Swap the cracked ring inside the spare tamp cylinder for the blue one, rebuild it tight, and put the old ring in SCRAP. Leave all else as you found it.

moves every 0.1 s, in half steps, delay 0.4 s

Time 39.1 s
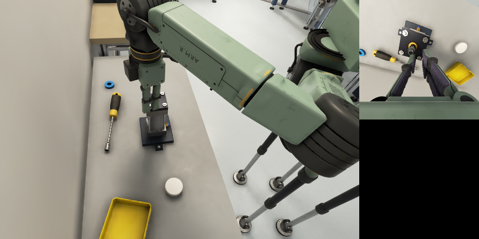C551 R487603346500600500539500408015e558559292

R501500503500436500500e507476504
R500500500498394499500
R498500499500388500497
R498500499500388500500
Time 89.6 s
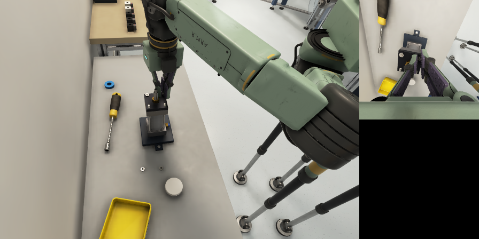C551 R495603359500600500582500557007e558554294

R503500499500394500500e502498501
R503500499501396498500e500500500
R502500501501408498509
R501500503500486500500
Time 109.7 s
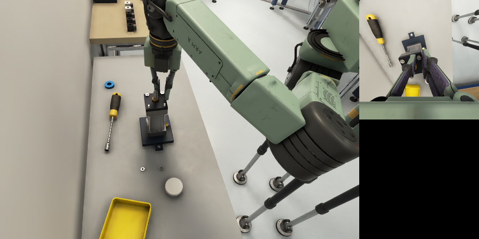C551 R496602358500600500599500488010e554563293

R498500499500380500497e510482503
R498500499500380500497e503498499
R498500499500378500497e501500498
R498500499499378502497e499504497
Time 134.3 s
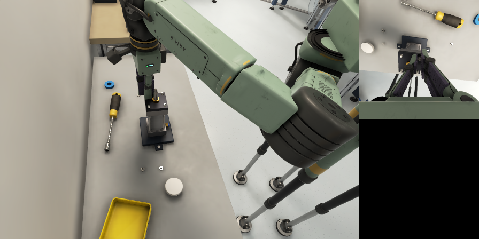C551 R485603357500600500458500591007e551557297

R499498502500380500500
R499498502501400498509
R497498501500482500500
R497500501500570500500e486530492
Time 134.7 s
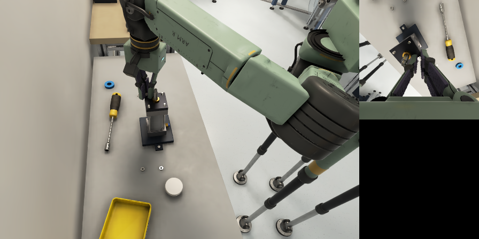C551 R485603357500600500401500512006e553554298

R498502499500610500500
R500502500500618500500
R502500501499616502500
R502500501499618502500
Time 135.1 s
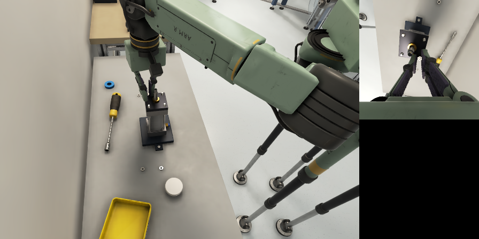C551 R485603357500600500403500474016e553552298

R500500500500616500500
R500500500500618500500e496510500
R501500498499616502500
R501500498499608502491e504492500
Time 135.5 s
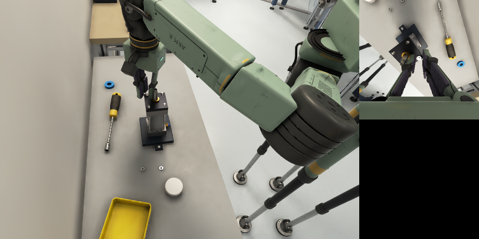C551 R485603357500600500419500558016e550561296

R499500497500570500500
R500500496500526500500
R501500498500506500500
hold
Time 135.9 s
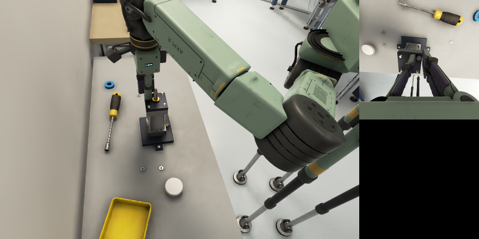C551 R485603357500600500493500600016e549563296

hold
R502500501501450498497
R502500501501400498500
R502500501500384500500
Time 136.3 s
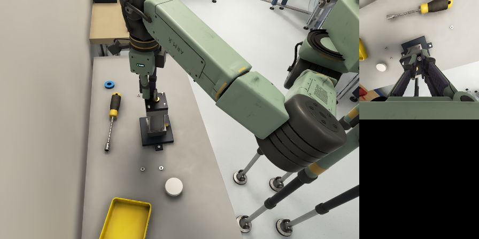C551 R485603357500600500515500599007e550562296

R502500501498380499500
R501500503501380498500e506480506
R501500503501380498500e500498500
R501500503500384500500e496504500
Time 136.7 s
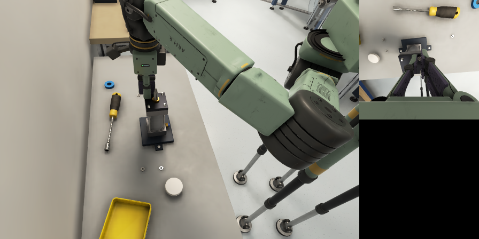C551 R485603357500600500469499595007e552557297

R501500503500382500500
R499500502501380498500e504486505
R499500502501396498509e498498504
R497500501500480500500
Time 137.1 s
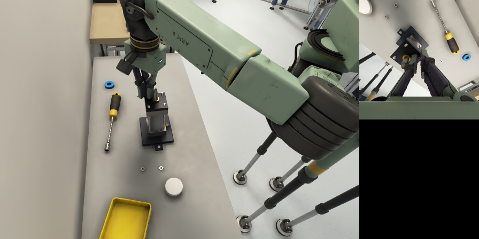C551 R485603357500600500406500535006e553554298

R497500501500568500500
R498500499500610500500e482544490
R500500500500616500500
R502500501500616500500
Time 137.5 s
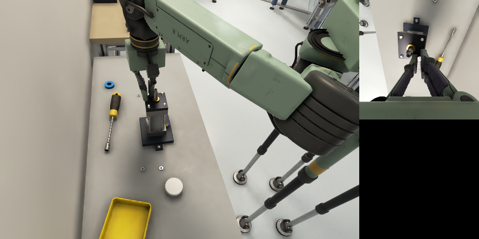C551 R485603357500600500408500461010e553553298

R502500501499620502500e492520498
R500500500500618500500e498506499
R500500500500616500500e498506499
R501500498500616500500e503498499
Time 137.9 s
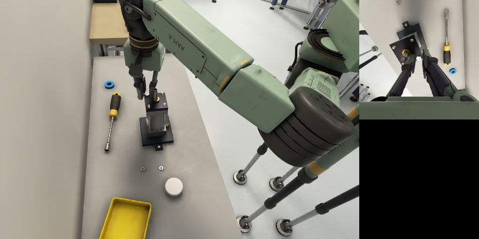C551 R485603357500600500404500528016e550560297

R501500498500610500491
R499500497500570500500
R499502497500520500500
R501500498500456500500
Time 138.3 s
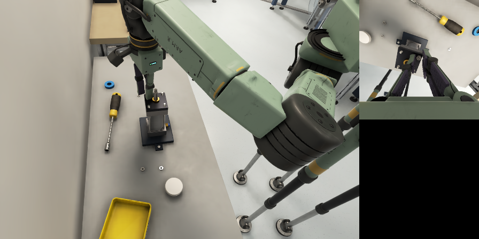C551 R485603357500600500472500596016e549563297

R503500499500406500500
R502500501500386500500
R502500501500380500500
R501500503501382498500
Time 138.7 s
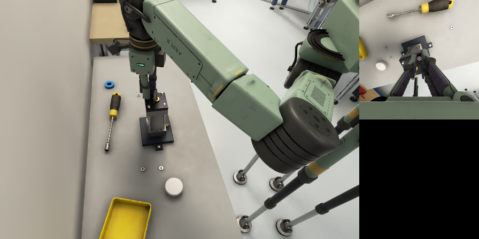C551 R485603357500600500512500599008e548564296

R501500503501382498500e504482505
R501500503500382500500e503490504
R501500503500380500500e497502501
R499500502500382500500e498496504
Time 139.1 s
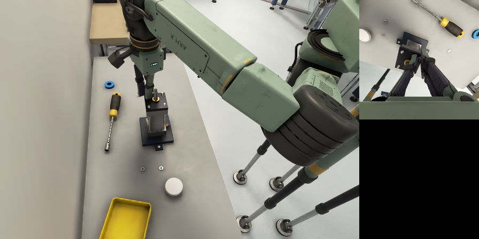C551 R485603357500600500439500579007e552557297

R499500502501400498508
R497500501500482500500
R497500501500570500500
R497500501500608500500
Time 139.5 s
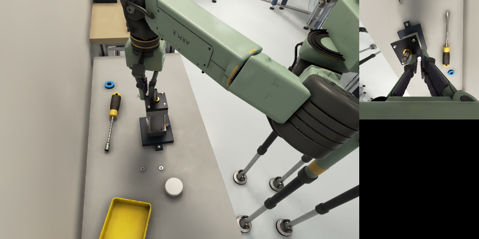C551 R485603357500600500400500490007e553553298

R500500500500616500500
R500500500500616500500e483542493
R502500501500618500500
R501500498499618502500e496512498
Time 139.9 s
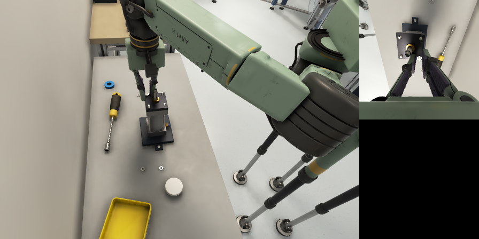C551 R485603357500600500401500485015e552554298

R501500498499620502500
R501500498500620500500e503496499
R500502500500608500492e504492500
R499500497500568500500
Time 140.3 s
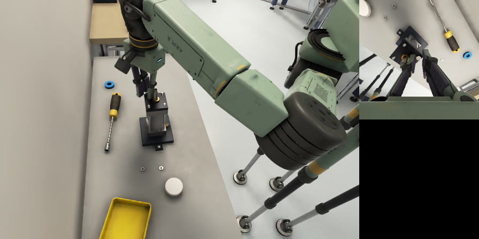C551 R485603357500600501433500574015e549563296

R499498497500518500500
R501500498500458500500
R503500499500408500500
R502500501500386500500
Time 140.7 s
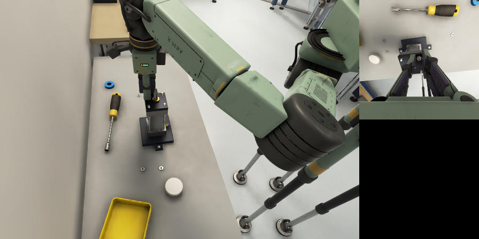C551 R485603357500600500509500600013e549563296

R502500501500382500497
R501500503500378500500e511472506
R501498503501382498500e501492503
R501498503501384498500e499498502
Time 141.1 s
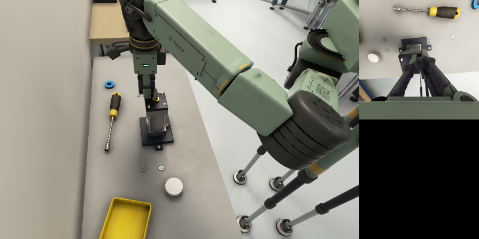C551 R485603357500600500469500595007e551557297

R501498503500382500500e499498502
R499498502500382500500
R499498502500398500509
R497500501500480500500
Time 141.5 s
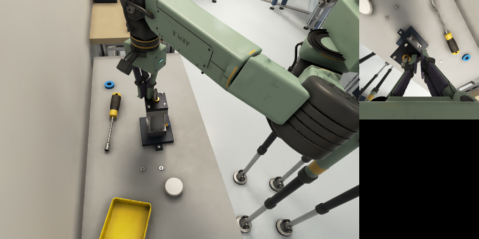C551 R485603357500600500406500535007e553554298

R497500501500570500500
R498500499500610500500e481546490
R500500500500618500500
R500502500500616500500
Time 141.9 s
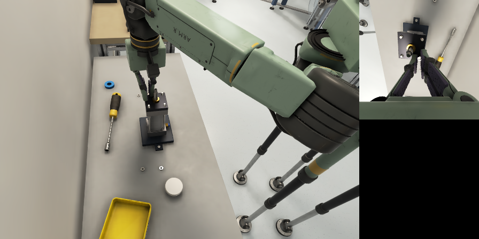C551 R485602357500600500408500461011e554550299

R500500500500618500500
R500500500499618502500e490524497
R503500499499618502500e498506499
R503500499500620500500
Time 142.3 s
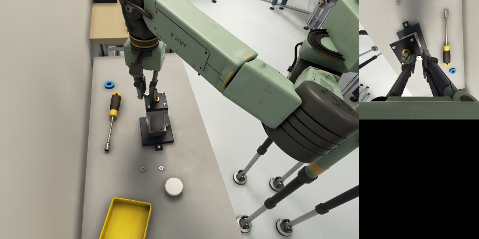C551 R485602357500600500408500539016e550559297

R501500498500610500491e502494501
R499502497500572500500
R500500496499528502500
R499500497500506500500
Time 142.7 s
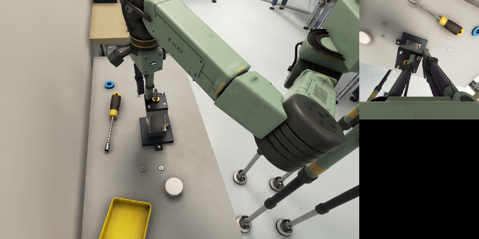C551 R485602357500600500472500596016e549563296

hold
hold
R502500501500498500497
hold
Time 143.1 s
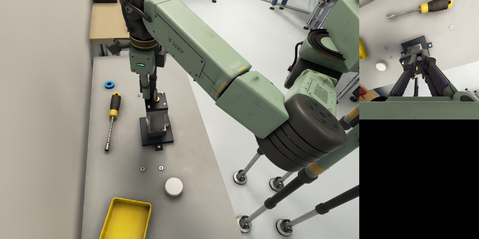C551 R485603357500600500515500599008e549562296

hold
R503500499500450500500
R502498501500400500500
R502498501501384498500
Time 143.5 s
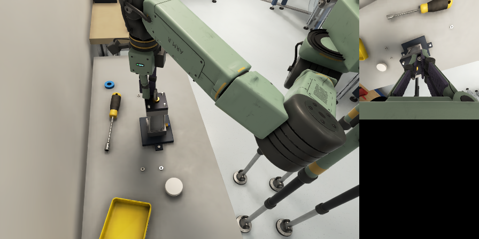C551 R485603357500600500515500599007e549562296

R502500501501382498500
R502500501501382498500e506480506
R501498503498380499500e503488504
R501498503498382499500e496500503
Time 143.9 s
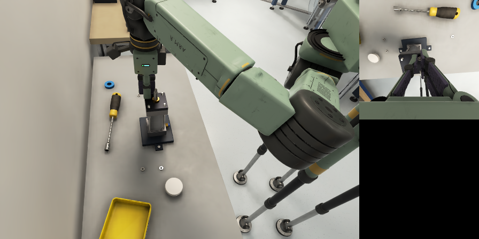C551 R485603357500600500468500595006e552557297

R501498503500382500500
R499498502503382499500e504488505
R499498502500400500509e497502501
R497498501500480500500
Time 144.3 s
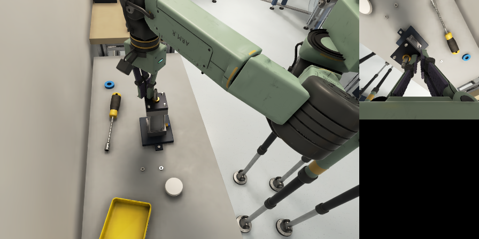C551 R485603357500600500406500535006e553553298

R497500501500568500500
R498502499500610500500
R500502500500620500500
R500500500500620500500e482542495
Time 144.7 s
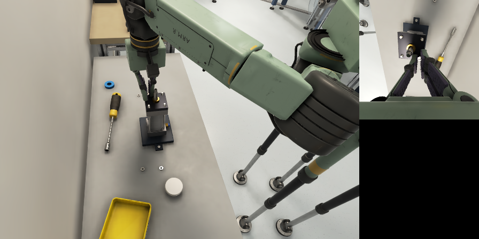C551 R485602357500600500408500461008e553553298

R500500500500616500500e490524497
R501500498500616500500e498506499
R501500498499618502500e505494498
R500500500499618502500e503496499
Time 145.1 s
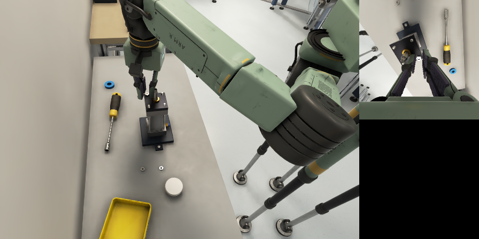C551 R485602357500600500408500540016e549562297

R501500498500610500491
R501500498500568500500
R499500497500520500500
R501500498500458500500
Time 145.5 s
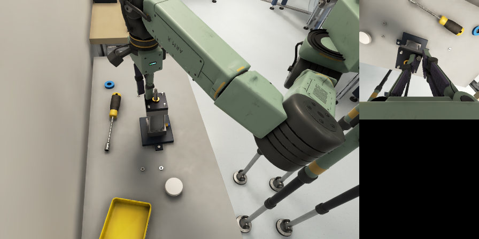C551 R485603357500600500472500596016e549562297

R503500499500406500500
R502500501501386498500
R502500501501382498500
R501500503500380500500
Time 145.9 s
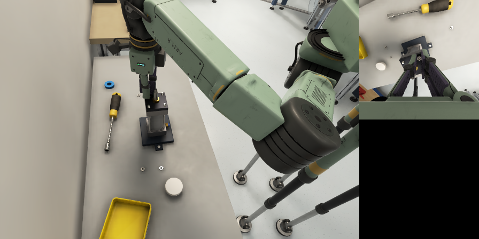C551 R485602357500600500512500599008e549564296

R501500503498380499500e504484505
R501500503501380498500e501494503
R499500502501382498500e497502501
R499500502500382500500e501494503
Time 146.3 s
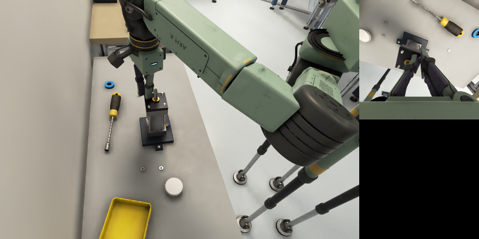C551 R485602357500600501431500572007e553554297

R499500502500398500508
R497500501500478500500
R497500501500568500500
R498500499500608500500
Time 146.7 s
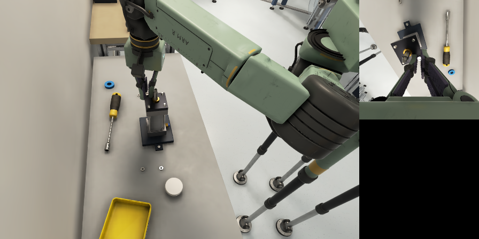C551 R485602357500600500400500502007e553554298

R500500500500618500500e481544492
R500500500499618502500
R500500500499618502500
R503500499500616500500e498506499
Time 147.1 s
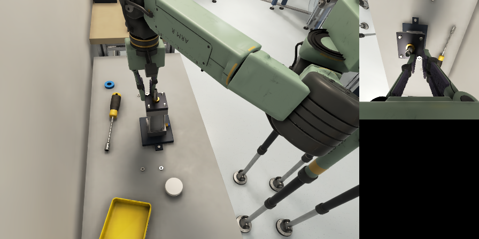C551 R485602357500600500400500496015e551556298

R501500498500618500500
R501500498500616500500e502494501
R500502500500612500492
R499500497499572502500
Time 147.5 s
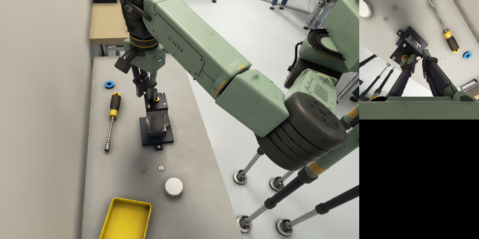C551 R485602357500600500434500575015e549562296

R499500497500518500500
R501500498500456500500
R503500499500406500500
R502500501500386500500
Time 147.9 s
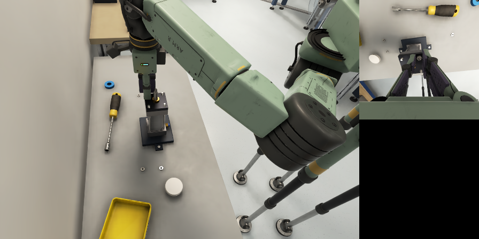C551 R485602357500600500510500600014e549563296

R502500501501380498497
R502500501501384498500e511468508
R501500503500382500500e504484505
R501500503500380500500e499498502
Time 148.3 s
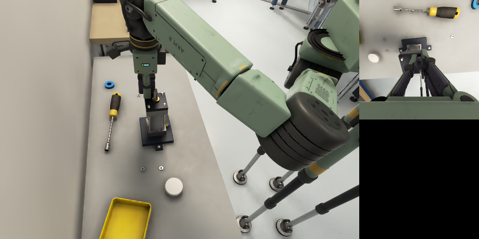C551 R485602357500600500468500595007e551558297

R499500502501380498500e499498502
R499500502501382498500
R499500502500396500509e509472509
R497500501500470500500
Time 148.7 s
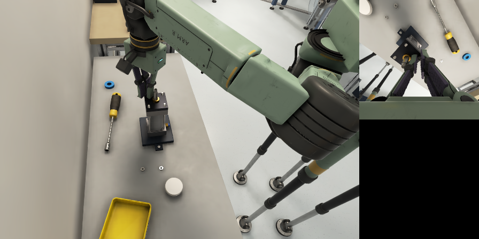C551 R485602357500600500406500535007e553554298

R496500498500554500500
R497500496500590500500
R500500500500598500500
R502500501499598502500
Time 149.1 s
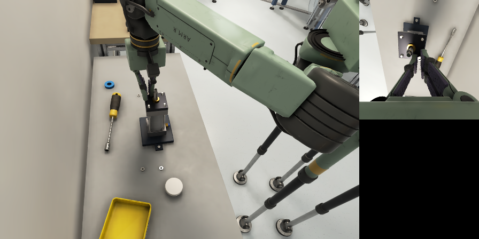C551 R485602357500600500408500462008e554550299

R500502500499590502491
R501502498500556500500
R501500498500516500500
R502500501500458500500e504492502
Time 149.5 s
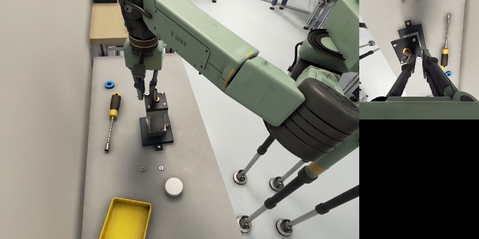C551 R485602357500600501401500515016e552556297

R500500500500410500500
R500500500500388500500
R499498502501394498497
R500496500501434498500
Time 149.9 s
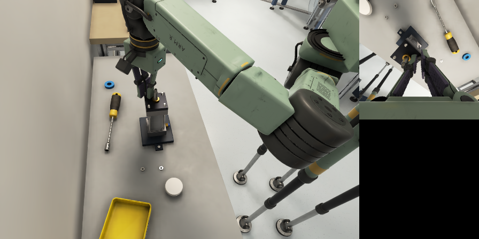C551 R485602357500600500414500551008e551559297

R500494500500476500500
hold
hold
hold
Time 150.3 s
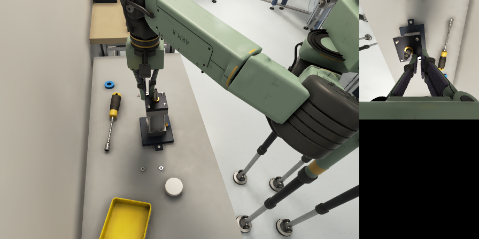C551 R485602357500600500402500478007e554552298

hold
hold
R500482500
R500462500
R500446500
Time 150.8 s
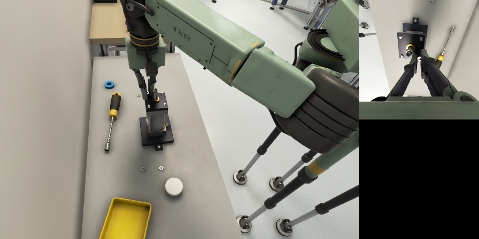C551 R485602357500600500403500474006e554551299

R499444502498506499500
R490456515500522500500e479494518
R477476531500538500500
R460498553500544500500
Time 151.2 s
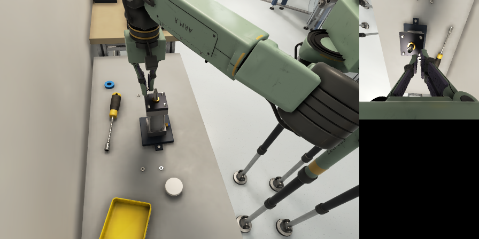C551 R485594357500600501403500474006e554548300

R450522566500544500500
R451548569500546500500
R458574557499544502500
R470598543499544502500
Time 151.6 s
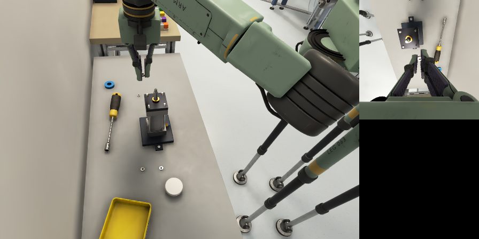C551 R482588362500600500400500494006e550548303

R479616530501544503500
R486624517501540503500
R493626508502532501500e483570489
R500614504502518501500e488566489
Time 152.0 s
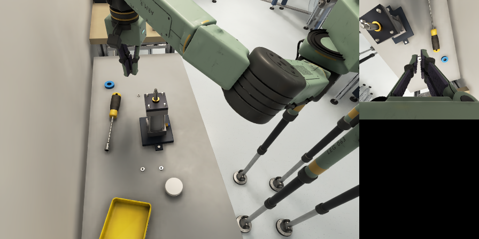C551 R471603376501600500405501532006e534557313

R502596501
R501564498
R501542498500500500509
R500518500
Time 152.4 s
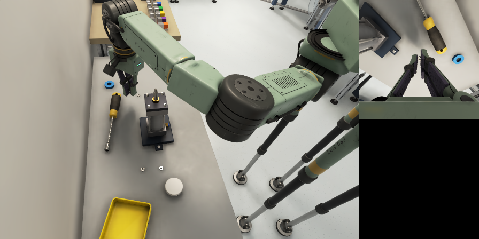C551 R469630379501600500415501553006e530571312

hold
R500500500
hold
hold
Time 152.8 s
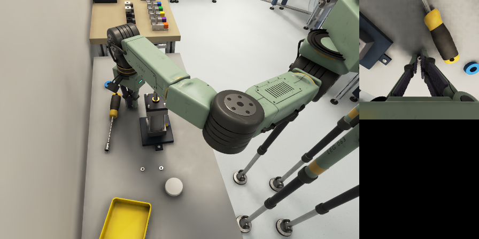C551 R470639379501600500415500553008e530576311

R500476500
R500448500500500500540
R500418500500502500540
R500398500500504500540
R500384500500516500540
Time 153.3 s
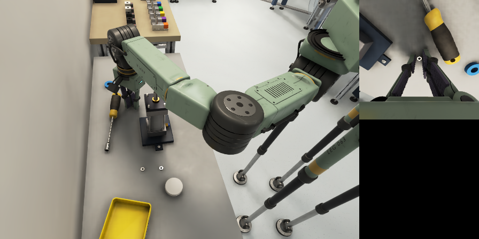C551 R470640379500600500415500553016e530576311

R501382498500530500540
R507382492500536500538
R514394483498536499500
R526412469498538499500e522474489
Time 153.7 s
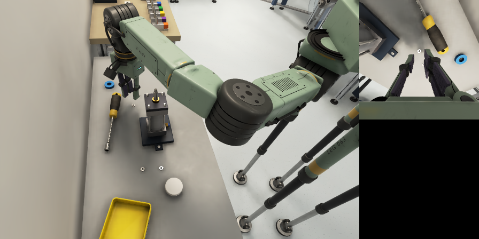C551 R470620379500600500417500555032e531565313

R538432455500538500500
R552462437500536500500
R561482426498536499500
R564496423499538497500e568504437
